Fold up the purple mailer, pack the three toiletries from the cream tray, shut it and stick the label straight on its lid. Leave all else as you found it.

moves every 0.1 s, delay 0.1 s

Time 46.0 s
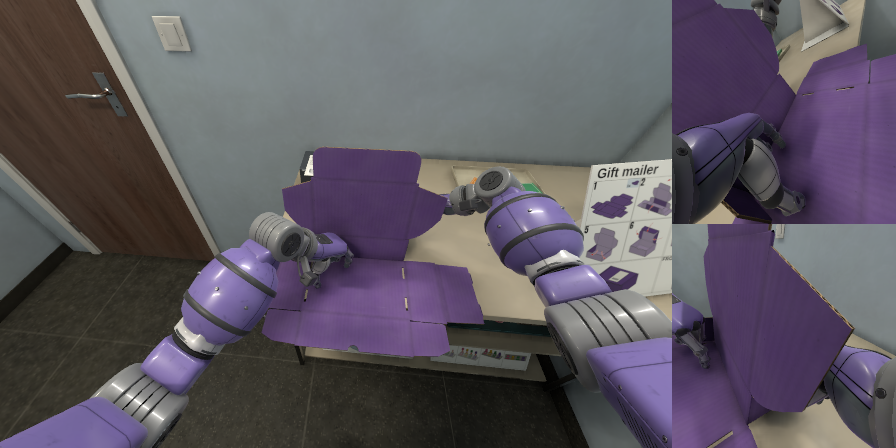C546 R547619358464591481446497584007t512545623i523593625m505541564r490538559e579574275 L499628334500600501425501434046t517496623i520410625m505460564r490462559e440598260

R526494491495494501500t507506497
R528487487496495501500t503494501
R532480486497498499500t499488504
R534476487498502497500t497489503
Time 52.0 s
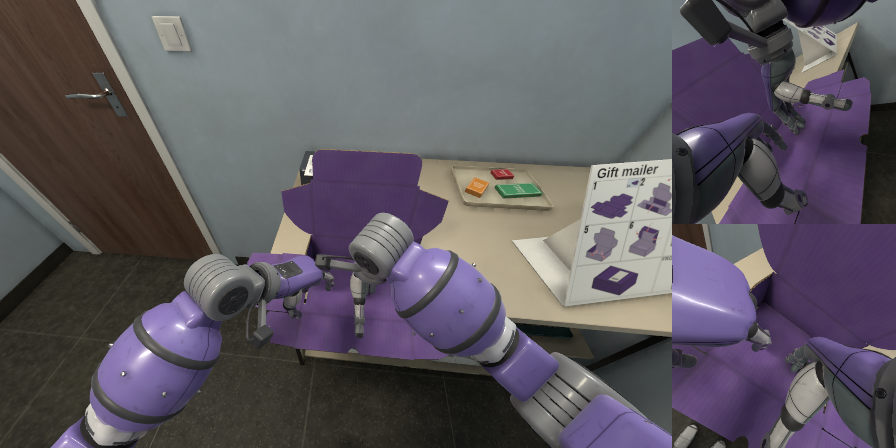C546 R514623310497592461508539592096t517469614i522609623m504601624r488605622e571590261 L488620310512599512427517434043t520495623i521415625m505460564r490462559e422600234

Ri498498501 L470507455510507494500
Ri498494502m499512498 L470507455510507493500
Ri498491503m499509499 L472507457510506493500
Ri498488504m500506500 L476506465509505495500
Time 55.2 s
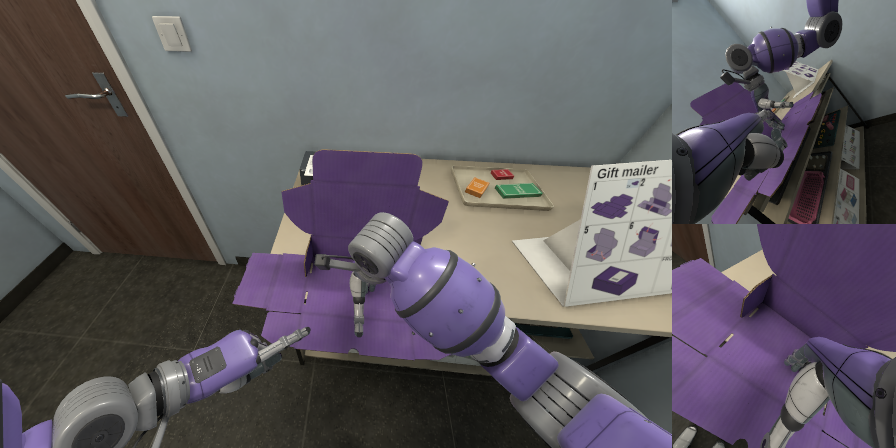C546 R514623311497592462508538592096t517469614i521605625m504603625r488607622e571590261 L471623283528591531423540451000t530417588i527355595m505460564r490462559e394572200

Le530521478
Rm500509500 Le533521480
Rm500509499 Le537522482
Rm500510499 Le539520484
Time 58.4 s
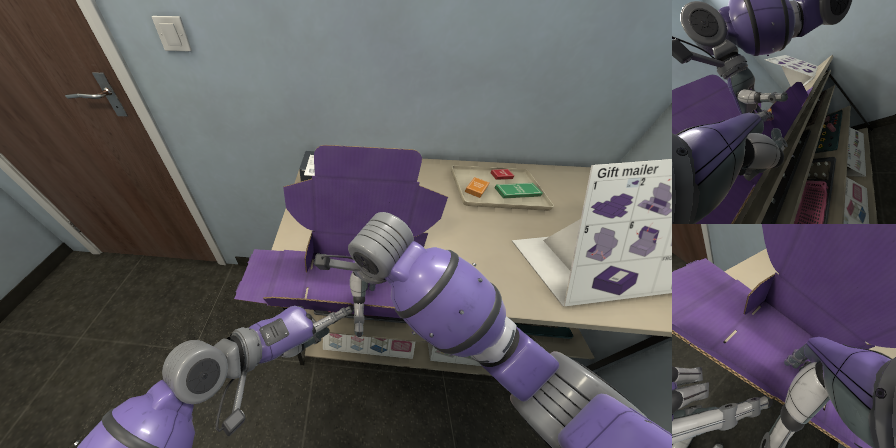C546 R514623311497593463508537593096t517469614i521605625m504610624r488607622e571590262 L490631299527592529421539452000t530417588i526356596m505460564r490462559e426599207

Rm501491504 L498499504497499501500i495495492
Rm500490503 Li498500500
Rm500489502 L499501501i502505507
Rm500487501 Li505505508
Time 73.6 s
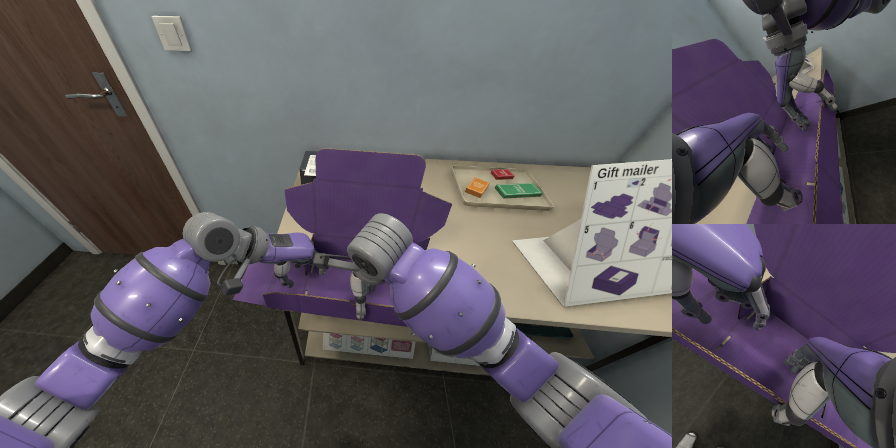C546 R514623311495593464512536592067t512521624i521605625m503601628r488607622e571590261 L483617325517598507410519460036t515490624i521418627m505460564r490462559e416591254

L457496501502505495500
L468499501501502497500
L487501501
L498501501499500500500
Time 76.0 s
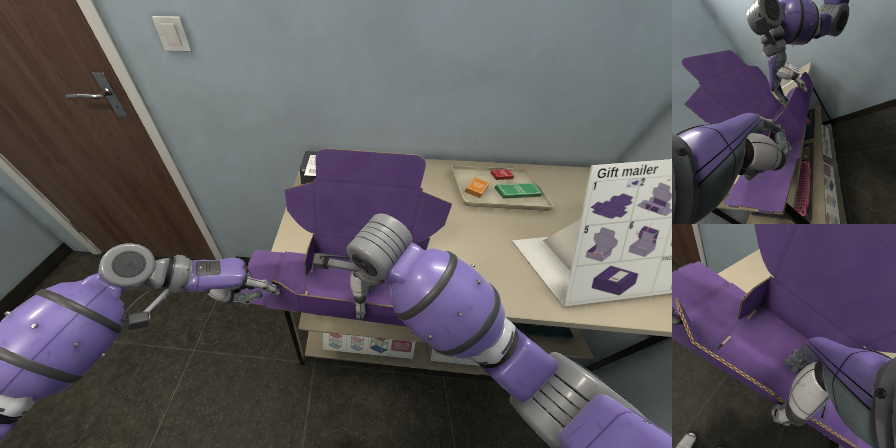C546 R514623311495593464512536592067t512521624i521605625m503601628r488607622e571591261 L457625317526596504409526467000t533422594i530391622m505460564r490462559e400584236

Rt503501500 L537498522490508501500
Rt504501500 L540497512489510503500i499498499
L538498500489512504500
L532498491490512505500
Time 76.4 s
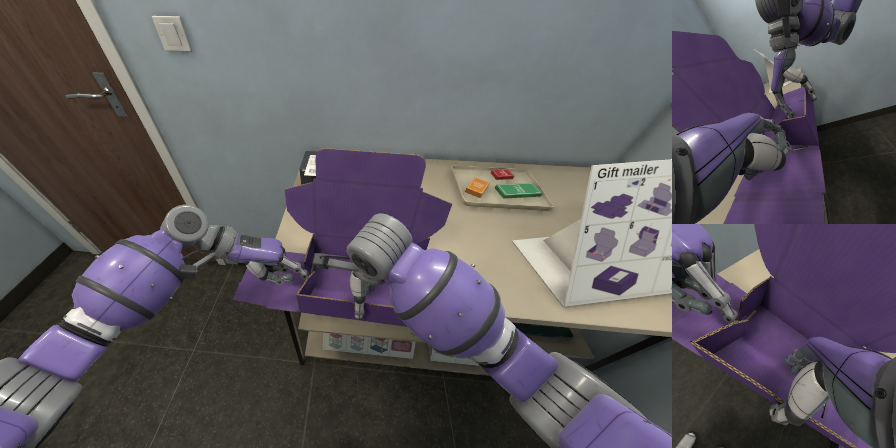C546 R514623311495593464512536592067t515521624i521605625m503601628r488607622e571590261 L473624324523596486405519476000t533422594i528391622m505460564r490462559e412586258

Rt499502500 L525497485491513506500
L517497482492513507500i500498500
L510498486495509505500
L504499494498504502500
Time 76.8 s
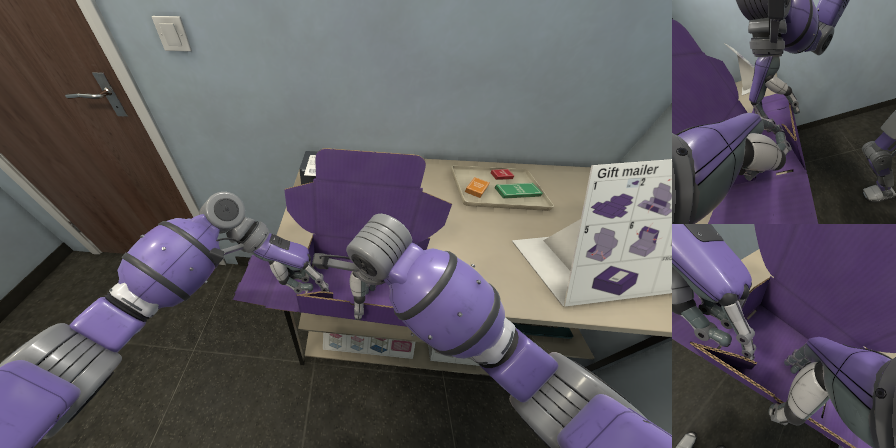C546 R514623311495593464512536592067t515521624i521605625m502601628r488607622e571590261 L482623317510595470401508493000t533422594i528389621m505460564r490462559e419585267

Li501499500
Li501499499
L496501507502496498500i502498499
L491503515505491495500
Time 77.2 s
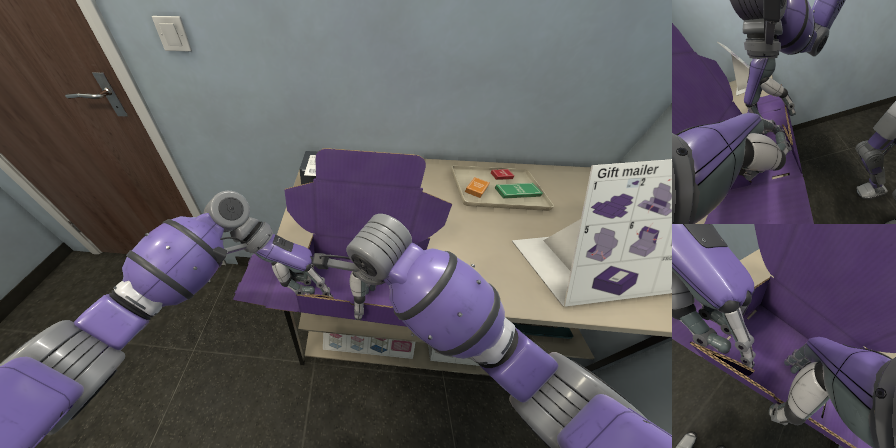C546 R514623311495593464512536592067t515521624i521605625m502601628r488607622e571590261 L482623316509595470400508494000t533422594i528389621m505460564r490462559e420585268

L484504518507488493500i501501500
L478504516508488494500i500503501
L472503511510488495500
L466503505511488496500
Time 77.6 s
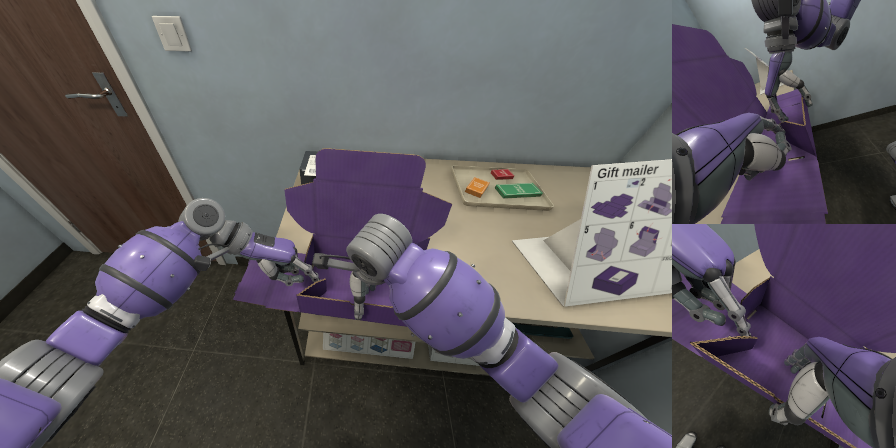C546 R514623311495593464512536592067t515521624i521605625m502601628r488607622e571590261 L475624323522596483404518478000t533422594i529389621m505460564r490462559e416586263

L467503499511492495500
L474502494512498493500
L479502491511501492500
L480501490510500491500
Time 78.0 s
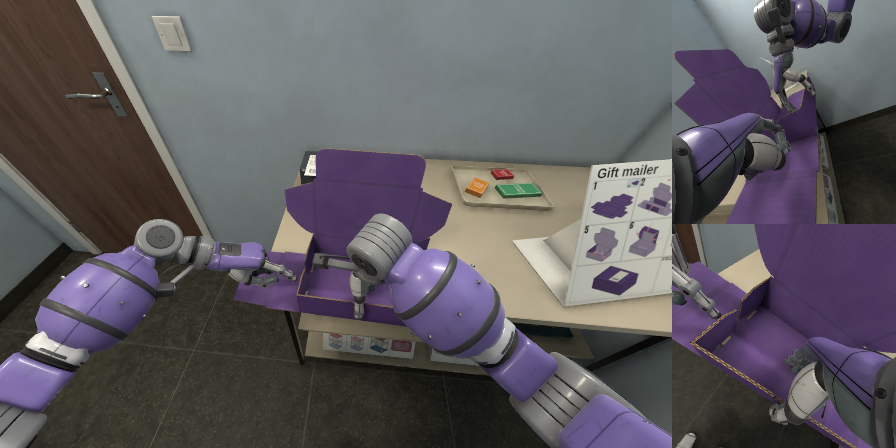C546 R514623311495593464512536592067t515521624i521605625m502601628r488607622e571591261 L462625323531595502408531474000t533422594i529390621m505460564r490462559e407586250

L481499488508496492500
L484498485505491492500
L485497484502489492500
L485497484502488492500
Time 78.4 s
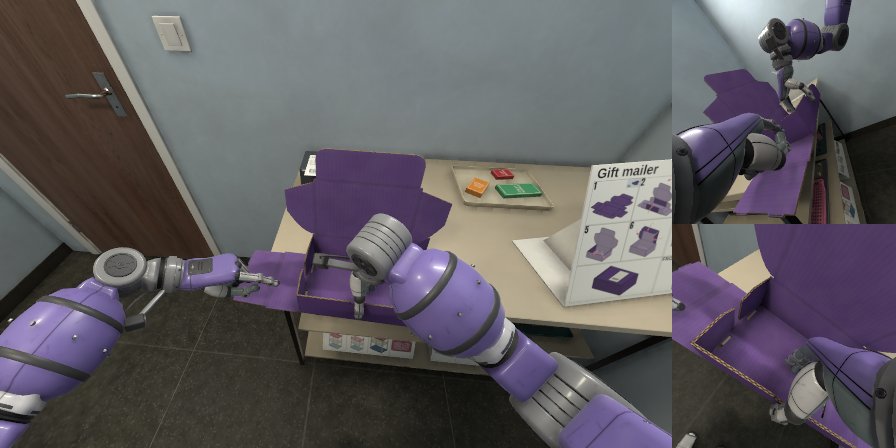C546 R514623311495593464512536592067t515521624i521605625m502601628r488607622e571590261 L455624317542590515415544470000t533422594i529390621m505460564r490462559e404587236

L488498489502491495500
hold
hold
L501501501
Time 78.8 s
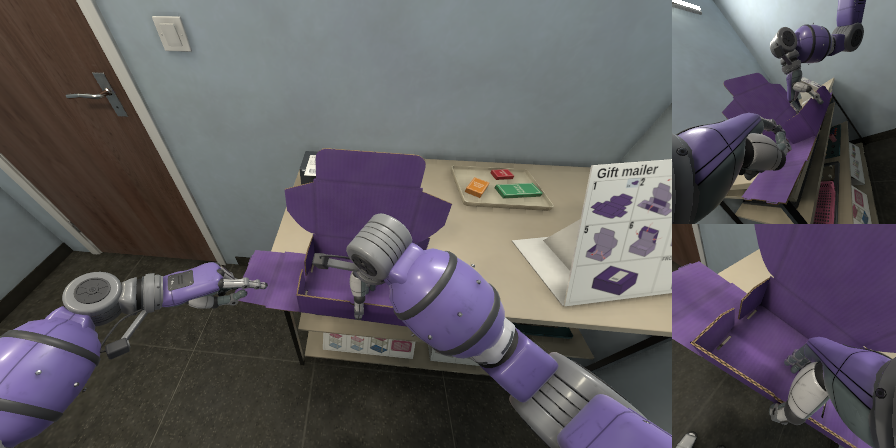C546 R514623311495593464512536592067t515521624i521605625m502601628r488607622e571591261 L451622314545587522422550463000t533422594i529390621m505460564r490462559e403588225

hold
hold
L500500500
hold
L500501500
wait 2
Lt493505508i492511504m500501507
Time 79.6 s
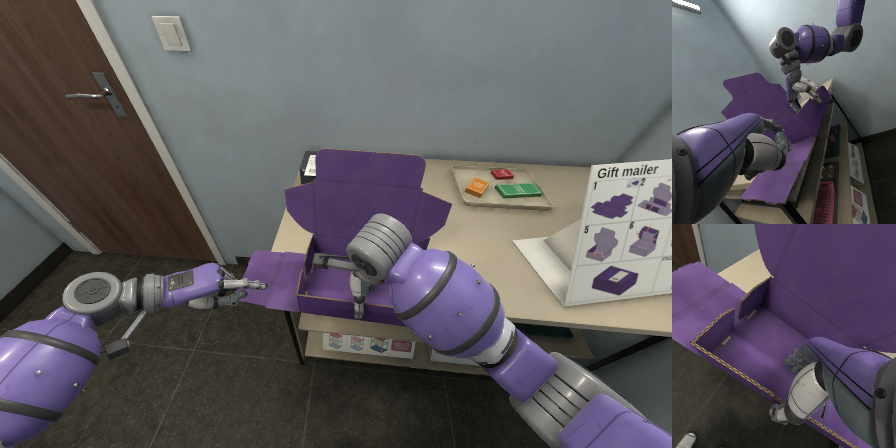C546 R514623311495593464512536592067t515521624i521605625m502601628r488607622e571590261 L451623313545587521422550463000t533422594i529390621m505460564r490462559e403588225

Lt490521520i492514504m501499509
Lt489526522i494512503m501499509
Lt490525517m500498509
Lt492521510m499497509
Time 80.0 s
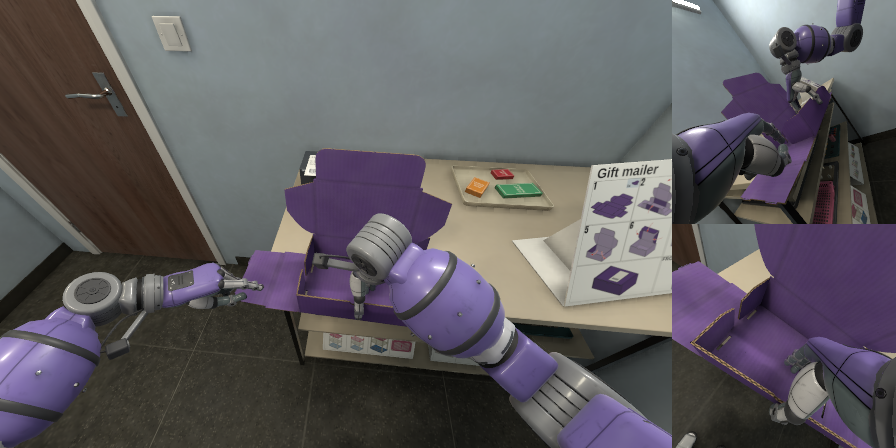C546 R514623311495593464512536592067t515521624i521605625m502601628r488607622e571590261 L451623313545587521422550463000t524439612i522403625m506459572r490462559e403588225

Lm499497509
Lm500496509
Lm500495509
Lt500502501m500494509
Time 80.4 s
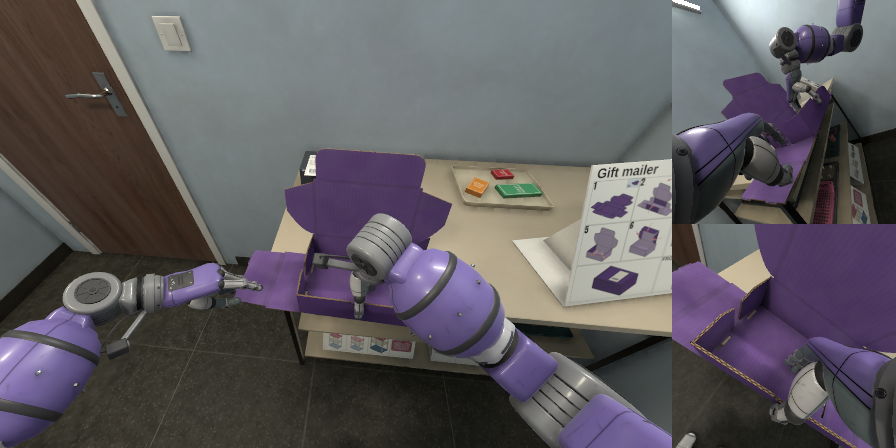C546 R514623311495593464512536592067t515521624i521605625m502601628r488607622e571590261 L451623313545587521422550463014t516459622i521404625m505456584r490462559e403588225

Lt499504502m499494509
Lt499505502m499493509
Lm499492508
L501501500500499499500m499491508
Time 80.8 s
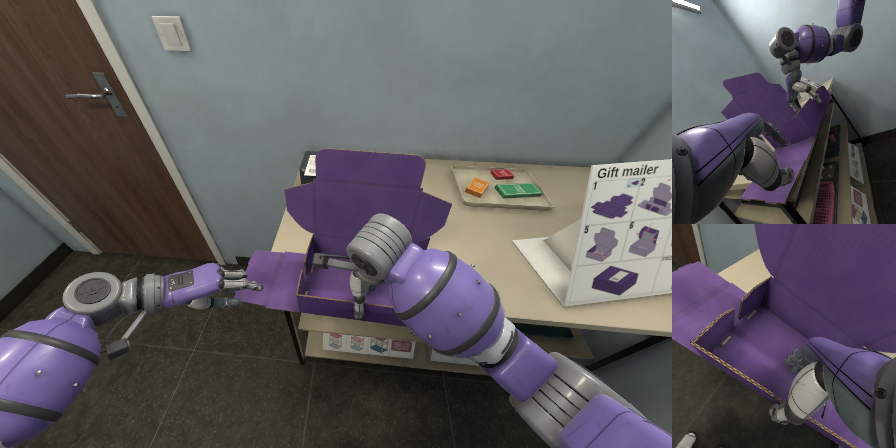C546 R514623311495593464512536592067t515521624i521605625m502601628r488607622e571590261 L451623313545587521422550463022t515463623i521404625m505449596r490462559e403588225

L502508493502495496500m500490508
L503515487505490492500m500490507
L503518484507487491500m500489506
L503519483507486491500m500488506
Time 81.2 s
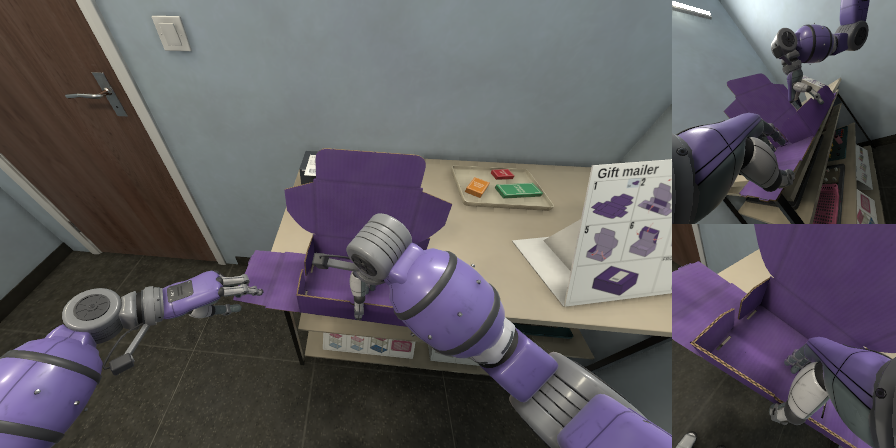C546 R514623311495593464512536592067t515521624i521605625m502601628r488607622e571590261 L452627310549582530430558458030t515465624i521404625m504435607r490462559e410592214

L504519483507486491500m500489505
L504519484507486491500m500491504
L504519484507486491500m500494504
L504521485506487492500m500496504e535507480
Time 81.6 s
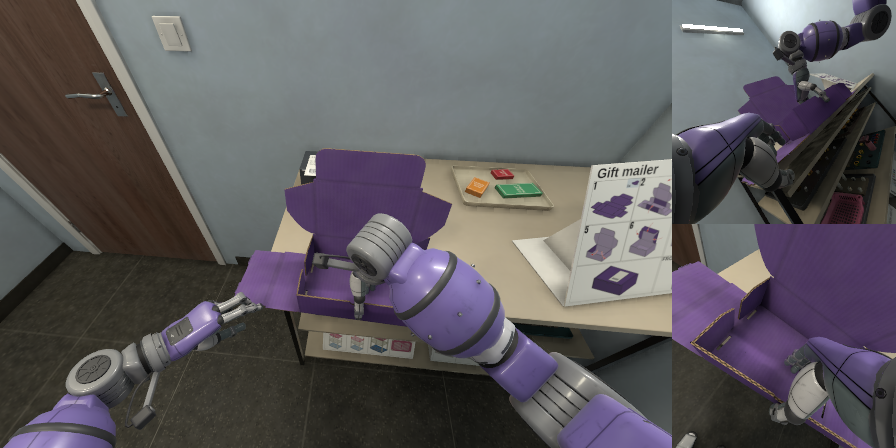C546 R514623311495593464512536592067t515521624i521605625m502601628r488607622e571590261 L454633304552572547446570453037t515465624i521404625m504422613r490462559e423596203

L503528492503492495500m500496503e519505496
L502534500501497498500m500496503e510507511
L503529508m500496503
L507521513m500496503
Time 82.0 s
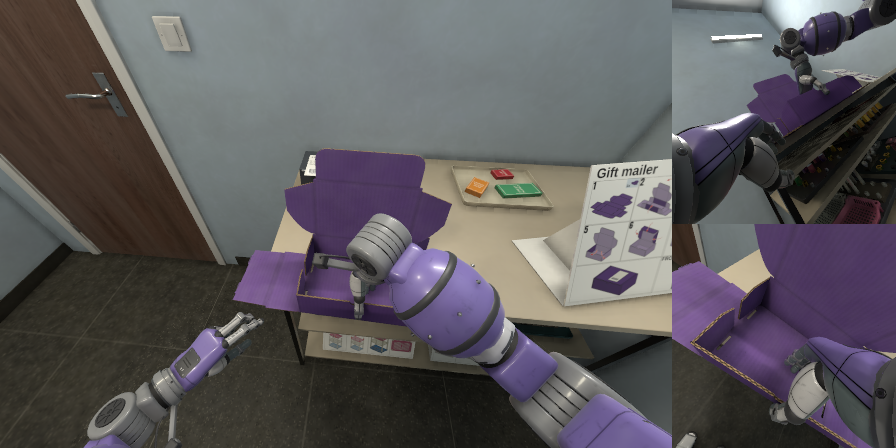C546 R514623311495593464512536592067t515521624i521605625m502601628r488607622e571591261 L455644300550564558458577451040t515465624i521404625m504417618r490462559e433600200

L511510519m500496503
L511500521499501500500m500496503
L502482518498506502500m500496503
L492465512497512504500m500495502
